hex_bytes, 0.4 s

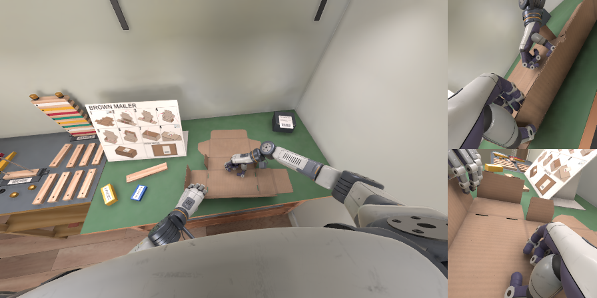R 46 701 347, -32 89 -34, -92 -20 33, 21, tips 21 21 106, 17 69 108, 6 43 74, -10 40 66, -21 39 60. L -104 652 208, 4 90 43, -51 39 -77, 30, tips 15 -24 124, 21 -69 126, 4 -70 126, -12 -70 122, -28 -72 109. Base. Head -9 54. Camera 704, 0 81 58, 100 0 0

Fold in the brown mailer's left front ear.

800800800800800800BF080080080080080080080080080080080080080080080078782C8AD850994805ADB800800800800800800800800800800800800800800800800800800800800
